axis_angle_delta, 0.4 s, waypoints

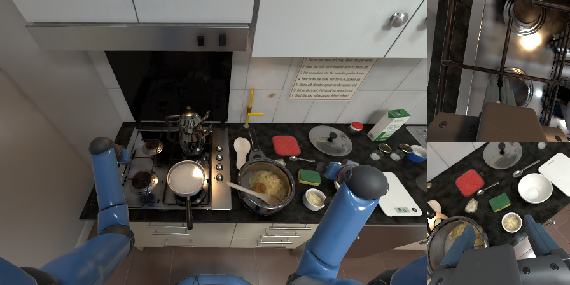R 440 -406 358, 57 -30 -77, -47 -88 0, 86. L 598 397 183, 35 2 -94, 0 -100 -2, 6. Base. Head 0 50. Camera 109 1 911, 64 0 -77, 0 -100 0

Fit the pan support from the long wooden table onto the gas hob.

right position: -0.1 0.0 0.0; rotation: 0.60 -0.80 0.07 0.1
left position: 4.7 -2.1 -3.9; rotation: 0.78 0.38 -0.51 0.6; gripper: 0.0
base: 0.0 0.0 0.0
head: 0.2 -0.1
